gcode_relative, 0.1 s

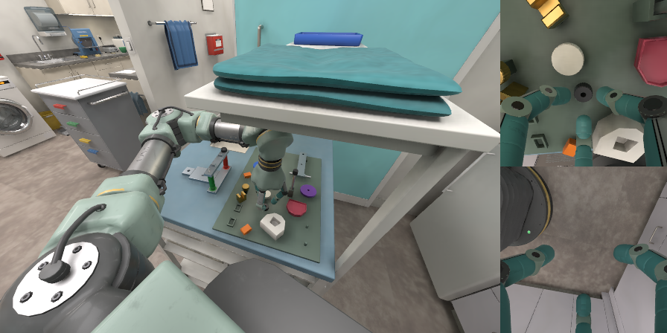R 233 -441 56, 0 0 -100, -3 -100 0, 70, tips 0 -43 147, 38 22 147, -37 21 147. L 403 198 47, 0 0 -100, 61 -79 -1, 31, tips 0 24 147, 20 -12 147, -20 -11 147. Base. Head 34 40. Camera 94 47 477, 63 43 -65, 56 -83 0

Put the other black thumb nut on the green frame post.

T1 G91 G1 X0.0 Y0.0 Z0.0 A0.0 B0.0 C0.0 S70.4
T2 G91 G1 X0.9 Y1.3 Z-0.1
